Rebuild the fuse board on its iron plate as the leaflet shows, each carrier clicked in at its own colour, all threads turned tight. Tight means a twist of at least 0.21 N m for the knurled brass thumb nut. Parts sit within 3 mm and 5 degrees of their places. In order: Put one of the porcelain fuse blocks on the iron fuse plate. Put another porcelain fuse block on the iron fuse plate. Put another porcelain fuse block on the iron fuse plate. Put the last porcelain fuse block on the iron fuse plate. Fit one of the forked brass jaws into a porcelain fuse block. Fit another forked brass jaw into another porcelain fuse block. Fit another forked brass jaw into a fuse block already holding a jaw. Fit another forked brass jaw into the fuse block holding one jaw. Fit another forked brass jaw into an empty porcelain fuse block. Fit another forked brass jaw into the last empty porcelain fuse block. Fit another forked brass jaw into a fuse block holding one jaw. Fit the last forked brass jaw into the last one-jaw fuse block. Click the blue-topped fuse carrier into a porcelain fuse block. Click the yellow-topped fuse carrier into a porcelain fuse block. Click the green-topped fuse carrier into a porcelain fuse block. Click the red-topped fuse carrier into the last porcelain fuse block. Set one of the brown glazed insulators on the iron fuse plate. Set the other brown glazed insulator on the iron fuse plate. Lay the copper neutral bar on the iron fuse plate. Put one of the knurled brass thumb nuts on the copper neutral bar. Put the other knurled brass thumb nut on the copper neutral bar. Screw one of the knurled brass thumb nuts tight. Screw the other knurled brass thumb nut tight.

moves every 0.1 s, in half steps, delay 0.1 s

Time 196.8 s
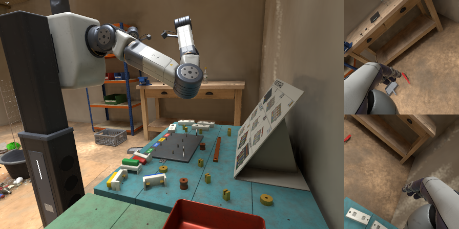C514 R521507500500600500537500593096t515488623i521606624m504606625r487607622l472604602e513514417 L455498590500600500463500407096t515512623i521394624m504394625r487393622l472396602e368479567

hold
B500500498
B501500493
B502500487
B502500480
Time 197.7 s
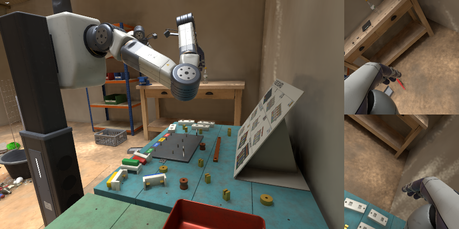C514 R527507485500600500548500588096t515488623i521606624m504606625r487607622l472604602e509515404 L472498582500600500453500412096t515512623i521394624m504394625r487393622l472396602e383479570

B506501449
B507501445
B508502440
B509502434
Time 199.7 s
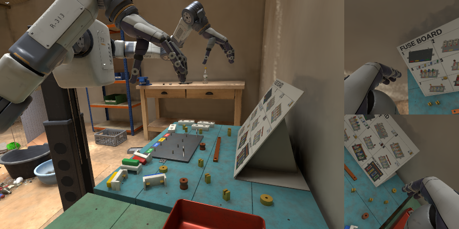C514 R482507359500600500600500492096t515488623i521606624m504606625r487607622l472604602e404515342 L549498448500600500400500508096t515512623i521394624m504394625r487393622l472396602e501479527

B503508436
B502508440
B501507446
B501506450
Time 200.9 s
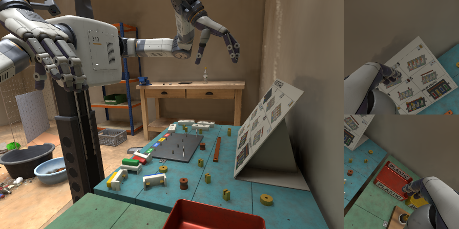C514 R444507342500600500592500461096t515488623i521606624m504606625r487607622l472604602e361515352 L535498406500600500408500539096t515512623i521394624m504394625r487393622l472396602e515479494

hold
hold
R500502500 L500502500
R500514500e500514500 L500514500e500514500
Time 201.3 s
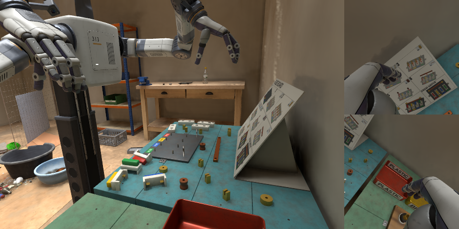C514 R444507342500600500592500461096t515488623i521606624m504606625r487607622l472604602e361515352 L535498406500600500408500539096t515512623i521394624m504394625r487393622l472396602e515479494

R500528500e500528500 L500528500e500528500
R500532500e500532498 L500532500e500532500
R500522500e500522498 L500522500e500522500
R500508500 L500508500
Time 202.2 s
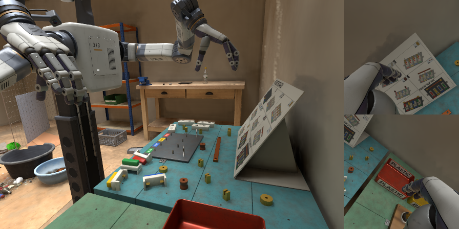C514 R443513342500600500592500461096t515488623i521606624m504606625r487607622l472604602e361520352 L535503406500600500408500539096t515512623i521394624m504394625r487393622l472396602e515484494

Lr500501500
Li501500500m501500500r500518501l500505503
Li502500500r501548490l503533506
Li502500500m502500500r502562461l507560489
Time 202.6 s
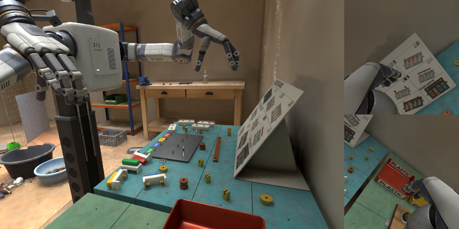C514 R443513343500600500592500461096t515488623i521606624m504606625r487607622l472604602e361520352 L535503406500600500408500539096t515512623i522395624m505394625r488417622l473407607e515484494

Lr502543450l507556460
Lr501516459l502528455
hold
Lr500500494l501500492
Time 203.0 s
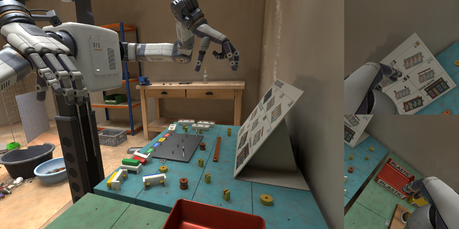C514 R444513342500600500592500461096t515488623i521606624m504606625r487607622l472604602e361520352 L535503406500600500408500539096t515512623i523394624m506394625r489460569l478461564e515484494

L500502500t500496501i501506501m500505500r501500497l501500496
L500510510500506500500t500488501i501515501m500512500
L501522522500512500500t500488501i500514501m500512500r500500499
L502544544500524500500t500487500i500511500m500512500
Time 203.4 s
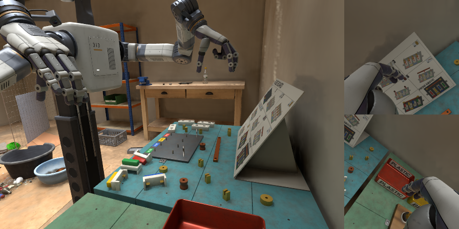C514 R443513342500600500592500461096t515488623i521606624m504606625r487607622l472604602e361520352 L535505408500600500410500543081t515502624i524408626m506404625r490460566l479461560e516486497

L501564566500536500500t500488500i500511500m500512500
L502582590500550500500t500487500i500511500m500512500
L500588608500558500500t500489500i500505500m500511500
L501592616500564500500t500490500i500503500m500504500r500500499l500500499
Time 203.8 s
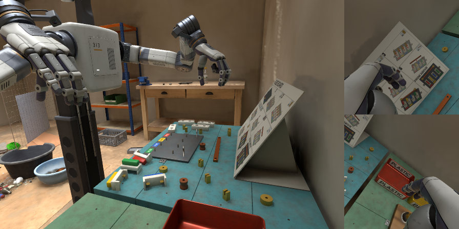C514 R444513342500600500592500461096t515488623i521606624m504606625r487607622l472604602e361520352 L535521425501600501428500569053t515487624i524420626m506419625r490460566l479461560e518499521

L501592618500566502500t500499500i500503500m500503500r501500500e474544657
L501594618500566502500t500492499i499507499m500506499r500500499e464530650
L501596620500566502500t501478495i499514498m500514497r500500497l501500497
L501594618500566502500t500501500i500499500m500501500r500500501l501500500
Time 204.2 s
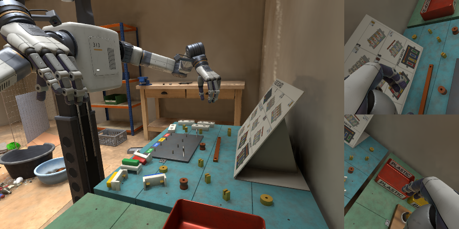C514 R443513343500600500592500461096t515488623i521606624m504606625r487607622l472604602e361520352 L535540449500600501468499595033t515475623i523428625m506427624r490460565l479461559e511507551

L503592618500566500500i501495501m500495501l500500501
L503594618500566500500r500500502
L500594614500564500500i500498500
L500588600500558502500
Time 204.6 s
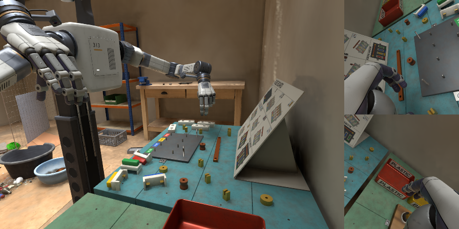C514 R443513343500600500592500461096t515488623i521606624m504606625r487607622l472604602e361520352 L535562476501600500518500598046t515483624i524423626m506422625r490460566l478461560e502509568

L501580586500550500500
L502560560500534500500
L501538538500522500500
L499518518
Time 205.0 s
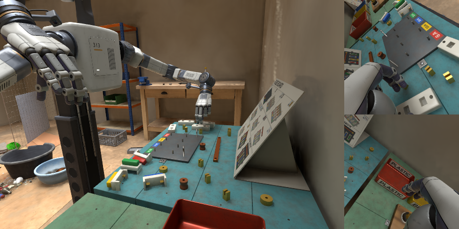C514 R444513343500600500592500461096t515488623i521606624m504606625r487607622l472604602e361520352 L535572487500600499540500592046t515484624i524423625m506422625r490460566l478461560e498512571

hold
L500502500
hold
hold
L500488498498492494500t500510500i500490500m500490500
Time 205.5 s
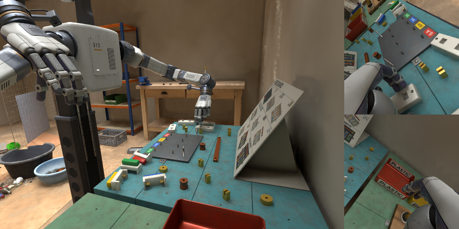C514 R444513342500600500592500461096t515488623i521606624m504606625r487607622l472604602e361520352 L535573488500600500540500592046t515484624i524423625m506422625r490460566l478461560e498512571

L500476496495478486500t500522500i500478500m500478500
L500478496495456474500t500527499i500474499m500474500
L498488492495440464500
L496494490495440462500
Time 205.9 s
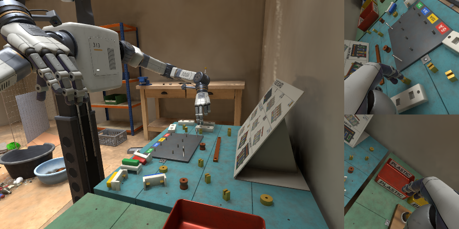C514 R443513343500600500592500461096t515488623i521606624m504606625r487607622l472604602e361520352 L536570487517599500513498599096t515510623i524395625m506396626r490460566l478461560e493508579

L495496486497448466500
L497500486501452468500m500499500
L499502484505448468500
L499502484509444466500
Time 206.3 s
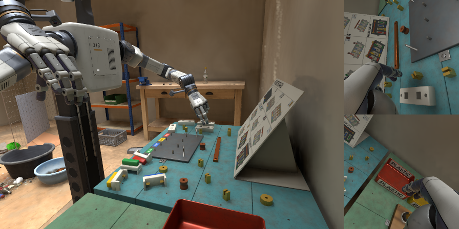C514 R444513342500600500592500461096t515488623i521606624m504606625r487607622l472604602e361520352 L536569484537592511477498597096t515513623i524394624m506394625r490460566l478461560e490512581

L503500482513438463500
L507502480520430461500
L509504478528422461500e513606361
L507506478535422465500e516590339
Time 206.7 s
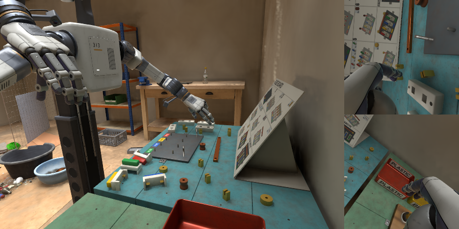C514 R443512343500600500592500461096t515488623i521606624m504606625r487607622l472604602e361520352 L538569482547577543434499575096t515513623i524395624m506394625r490460566l478461560e490532562

L505504478537428471500e516564341
L501506482529446479500
L502508488522464487500
L500508496514482495500
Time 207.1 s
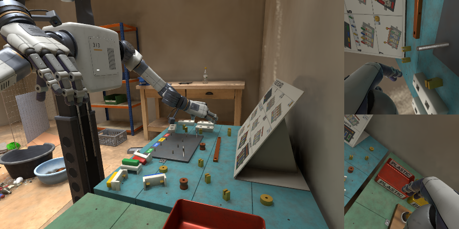C514 R444513342500600500592500461096t515488623i521606624m504606625r487607622l472604602e361520352 L538570479535559572410500544096t515513623i524395624m506394625r490460566l478461560e492541538

L500502500506492500500
hold
L500500500500500500500
hold
L498500504498506502500t500483502i500512501m500512500
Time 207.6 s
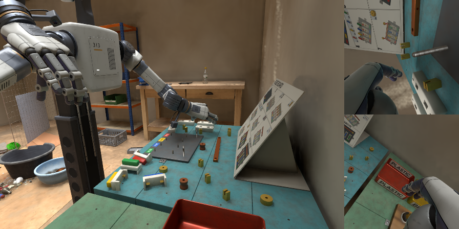C514 R444513342500600500592500461096t515488623i521606624m504606625r487607622l472604602e361520352 L538570479533557575409500540096t515513623i524395624m506394625r490460566l478461560e492541535

L492500512492514504500
L485500527482528509500t500486501i500512500m500512500
L476498545473546517500t500491500i500510500m500512500
L468496559467560525500t500490500i500511500m500512500
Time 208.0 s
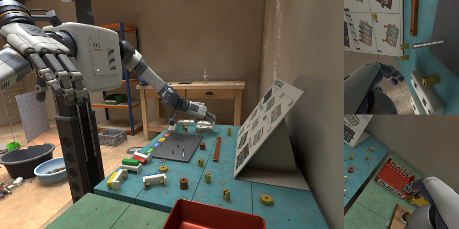C514 R444513342500600500592500461096t515488623i521606624m504606625r487607622l472604602e361520352 L536570482540565565415499553072t515495625i524409625m506407625r490460566l478461560e490539551

L464494563467568533500t500489500i500511500m500512500e469390689
L462494564470572539500t500498500i500500499m500501500e467352677
L462496562474572543500t501485497i500506499m500507498r500500498l500500498e466330649
L466496557478566543500t500499499i500504500m500504500r499500500l501500500e470338607
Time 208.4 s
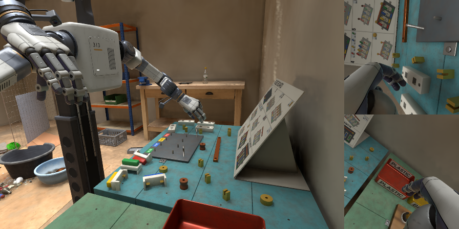C514 R444513343500600500592500461096t515488623i521606624m504606625r487607622l472604602e361520352 L529570494544585528450498587053t515486625i524418625m506418625r490460566l478461560e483512586

L478494547485552535500t500498499i500503500m500503500
L485494537489540528500t499505501i500501501m500501501r500500501l500500501
L489498530493536526500
L491498530495536526500i500501500
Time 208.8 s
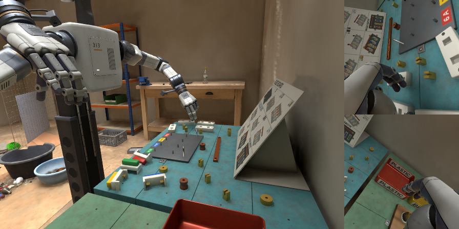C514 R443513342500600500592500461096t515488623i521606624m504606625r487607622l472604602e361520352 L523570503527596505487498599046t515484624i524422626m506423625r490460566l478461560e480494595

L489500532499538528500
L487504533501540528500
L485506531501540528500
L487510525501534524500
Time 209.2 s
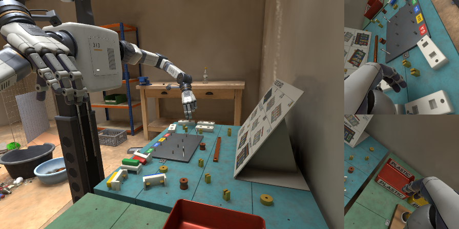C514 R443513343500600500592500461096t515488623i521606624m504606625r487607622l472604602e361520352 L520570508511599500512498599046t515484625i524423625m506423625r490460566l478461560e480492595

L491514516501526518500
L494510508500514510500
hold
hold
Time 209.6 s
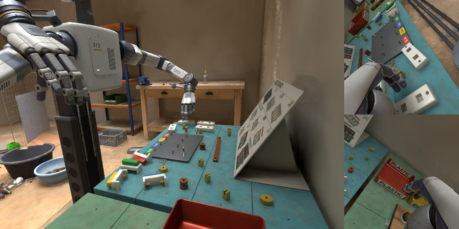C514 R444513342500600500592500461096t515488623i521606624m504606625r487607622l472604602e361520352 L518572511500600499527501596046t515484625i524423625m506423625r490460566l478461560e482494594

hold
L502508500
L502516500
L500528502
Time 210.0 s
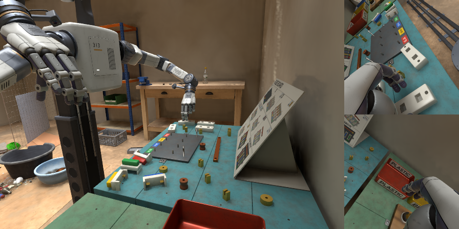C514 R444513342500600500592500461096t515488623i521606624m504606625r487607622l472604602e361520352 L518574511500600500527500596046t515484625i524423625m506423625r490460566l478461560e482495593

L500534502502500500500
L500530500
L500520500
L500510500
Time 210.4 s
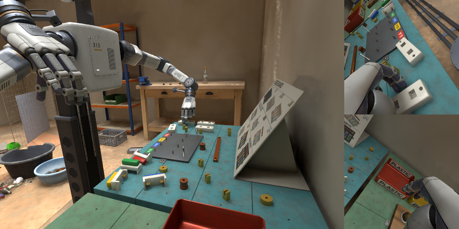C514 R444513342500600500592500461096t515488623i521606624m504606625r487607622l472604602e361520352 L518579511500600500527500596046t515484625i524423625m506423625r490460566l478461560e483498592

hold
hold
Lt500495500i500505500m500505500
L500500500500498500500
Lt500495500i500505500m500505500
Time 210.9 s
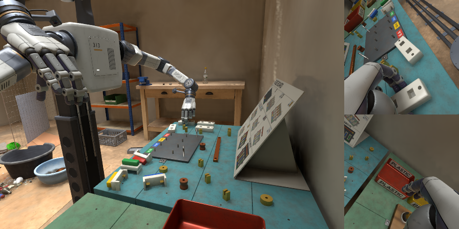C514 R444513342500600500592500461096t515488623i521606624m504606625r487607622l472604602e361520352 L518580511500600500526500596039t515481625i524427625m506427625r490460566l478461560e483498592

L500500500500500500500t500495500i500505500m500505500
Lt500495500i500505500m500505500
Lt500499500i501500500m500500499
Lt500494498i500502499m500503498r500500499
L500498502t501487497i499505499m500506498r500500497l501500497
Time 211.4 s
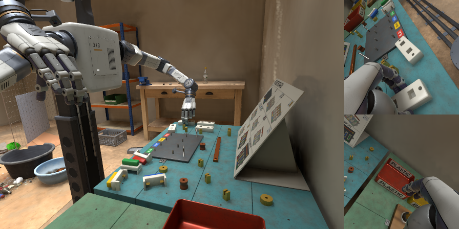C514 R444513342500600500592500461096t515488623i521606624m504606625r487607622l472604602e361520352 L518580511500600500526500596034t515478625i524429625m506429625r490460566l478461560e483498592

L500488500t501482495i499509498m500509497
L498474496r500500497
L495456484500502500500t501483496i499509498r500500497l501499497
L491446466
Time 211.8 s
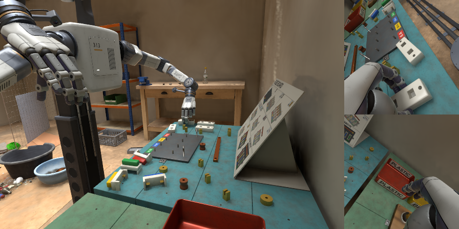C514 R444513343500600500592500461096t515488623i521606624m504606625r487607622l472604602e361520352 L518577511500600500526500596031t515476624i524430625m506430625r490460563l479461557e483496593

L486456439500504500500r500500497
L479474415500506500500r500500497l500500498
L474490395500506500500
L469496383498506500500r500499498l500500498e553546434
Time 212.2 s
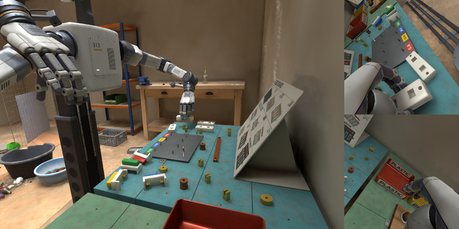C514 R443513343500600500592500461096t515488623i521606624m504606625r487607622l472604602e361520352 L514569497500600501530499596031t515476624i524430625m506430625r490460559l479460553e488502587

L467498379498508500500
L469498381500508500500
L472502391500506500500t502483496r499499499l500499499
L476506409500504500500
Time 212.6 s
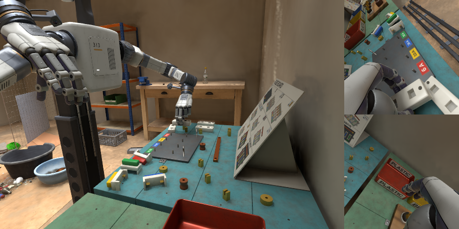C514 R444513342500600500592500461096t515488623i521606624m504606625r487607622l472604602e361520352 L508569470500600501535499594031t515476624i524430625m506430625r490459557l479460552e499511570

L481512437498504500500
L489514462r500499499l500499499
L495510482
hold
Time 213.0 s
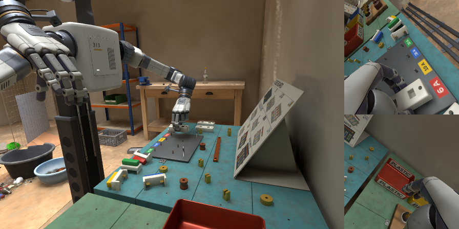C514 R444513342500600500592500461096t515488623i521606624m504606625r487607622l472604602e361520352 L505572461500600500536500593031t515476624i524430625m506430625r490458556l478458551e502516562

hold
hold
L500502500502502502500
L500506500
L500510500502500502500
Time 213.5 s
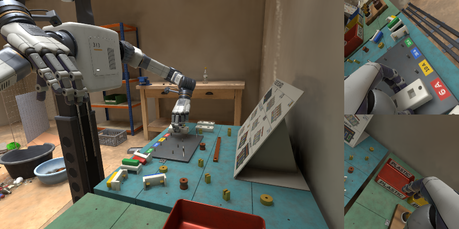C514 R444513342500600500592500461096t515488623i521606624m504606625r487607622l472604602e361520352 L505572461499600501537500593031t515476624i524430625m506430625r490458556l478458551e502517561

L500516500
L500520500
L500520500
L500514500
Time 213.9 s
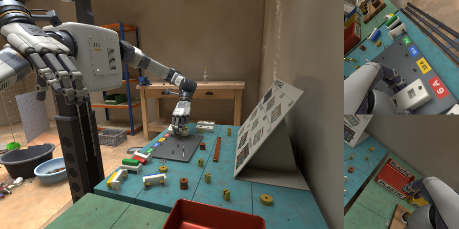C514 R444513342500600500592500461096t515488623i521606624m504606625r487607622l472604602e361520352 L505576461498600501537499593031t515476624i524430625m506430625r490458556l478458551e502518560

L500508500
hold
hold
L500502500t501487498i499507499m500506499r500499500
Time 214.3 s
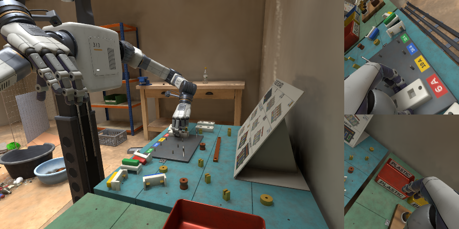C514 R444513342500600500592500461096t515488623i521606624m504606625r487607622l472604602e361520352 L505578461498600501537499593031t515476624i524430625m506430625r490458556l478458551e501519560

Lt500496500i500502500m500502500
Lt500501500i500499500m500499500r500501500
Lt500503500i500497500m500497500r500501500
Lt500504500i500495500m500495500
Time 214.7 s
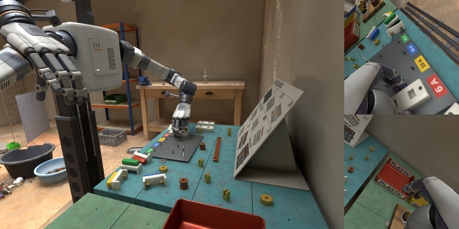C514 R444513342500600500592500461096t515488623i521606624m504606625r487607622l472604602e361520352 L505578461499600501537499593036t515479625i524428625m507428625r490458556l478458551e501519560

L500498500t500506500i500493500m500493500r500501504l500502504
L500484500t500504500i500495500m500496500l500501503
L500470502i500498500r500501507l501502505
L506458508
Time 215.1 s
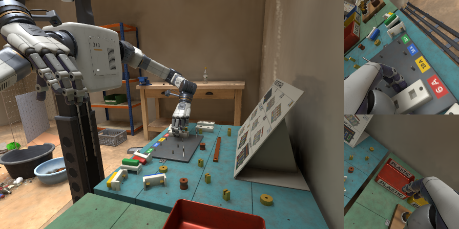C514 R444513342500600500592500461096t515488623i521606624m504606625r487607622l472604602e361520352 L505575461499600501537499593046t515484625i524423626m507423625r490459561l478460554e502517561

L515456517r500500504l500500502
L537470537500502500500r500500502l500500502
L558488556500504500500r500500502
L579500577500504500500l501501503
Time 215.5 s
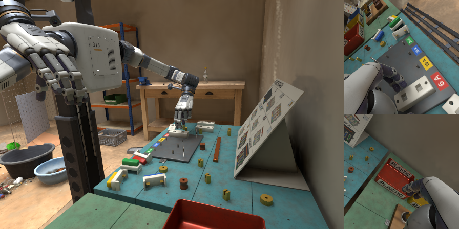C514 R443513342500600500592500461096t515488623i521606624m504606625r487607622l472604602e361520352 L514569469499600501538499592046t515484625i524423626m507423625r490460565l479461558e501513566

L594502592500504498500l500500502e488470541
L598500600500506498500e489470534
L598500598500506498500
L590504591500506500500
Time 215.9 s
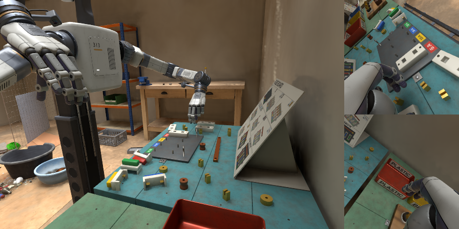C514 R444513343500600500592500461096t515488623i521606624m504606625r487607622l472604602e361520352 L531569487500600500541500591046t515484625i524423626m507423625r490460566l478461559e499508573

L579512579500504500500
L556518556
L535520535500502498500
L517514515
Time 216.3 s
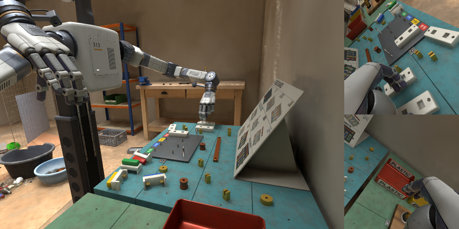C514 R444513343500600500592500461096t515488623i521606624m504606625r487607622l472604602e361520352 L544572500500600500543500590046t515484625i524423626m507423625r490460566l478461559e499508573

L504506506
hold
hold
hold
L500506500
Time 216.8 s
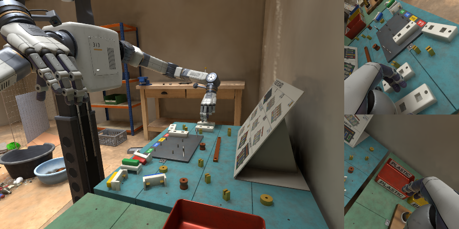C514 R444513342500600500592500461096t515488623i521606624m504606625r487607622l472604602e361520352 L545572500500600500544500590046t515484625i524423626m507423625r490460566l478461559e499508573

L500514500
L500526498
L500534498
L500530500
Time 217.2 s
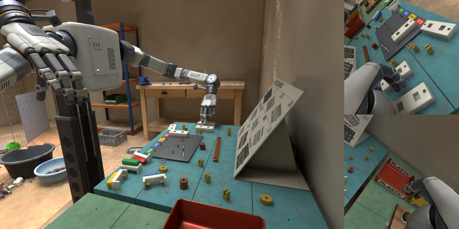C514 R443513342500600500592500461096t515488623i521606624m504606625r487607622l472604602e361520352 L545576500500600500544500590046t515484625i524423626m507423625r490460566l478461559e499510571

L500520500
L500510500
L500504500502500500500
hold
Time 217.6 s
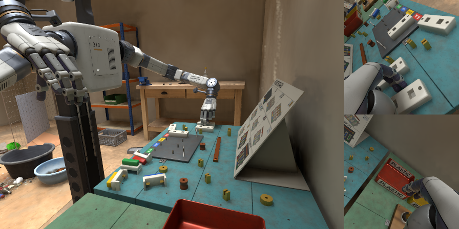C514 R444513342500600500592500461096t515488623i521606624m504606625r487607622l472604602e361520352 L545580500500600500544500590046t515484625i524423626m507423625r490460566l478461559e499511571

hold
hold
Lt500495500i500505500m500505500
L500500500500498500500
Lt500495500i500506500m500505500
